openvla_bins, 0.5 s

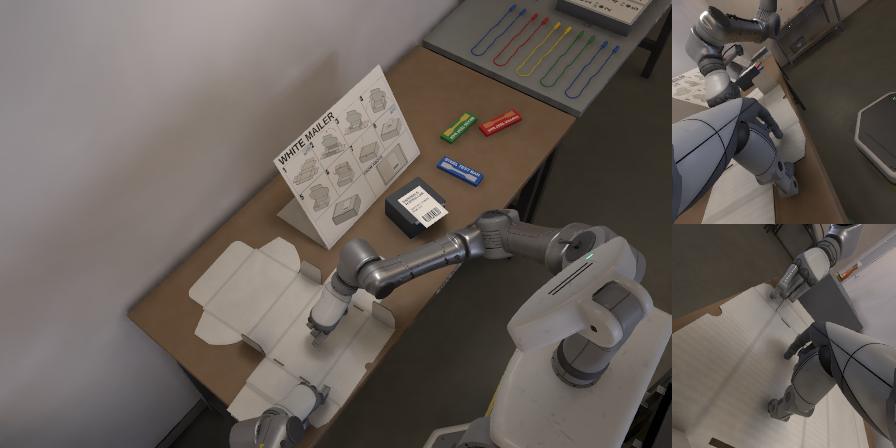R -23 256 1476, -12 46 88, -58 68 -44, 47, tips 12 7 133, 16 94 135, 7 47 80, -11 43 72. L -48 428 1374, 17 44 88, -57 78 -28, 26, tips 15 -21 121, 17 -81 123, 7 -47 80, -11 -43 71. Base. Camera 1376, -7 -56 -82

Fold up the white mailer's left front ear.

128 128 128 128 128 128 131 128 128 129 128 128 128 128 128 128 128 128 128 129 118 121 128 128 128 38 128 127 129 128 128 128 128 128 128 128 128 128 128 128 128
